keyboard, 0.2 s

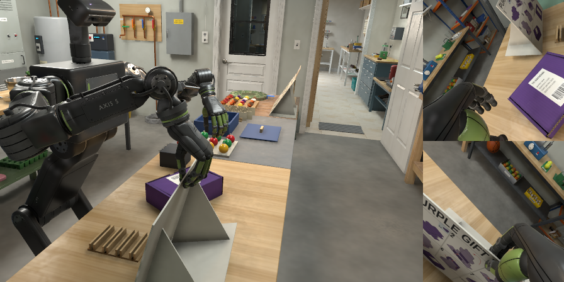R -47 328 652, -26 97 2, 96 26 -8, 0, tips 15 40 124, 21 52 126, 5 51 125, -13 50 121, -27 49 109. L 9 393 1184, 0 100 1, -49 -1 87, 51, tips 14 -14 125, 21 -80 126, 4 -80 126, -13 -81 121, -28 -83 110. Base. Camera 617, 1 34 94, 100 -3 0

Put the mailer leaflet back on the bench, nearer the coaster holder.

R> a5 f3 w4 q1
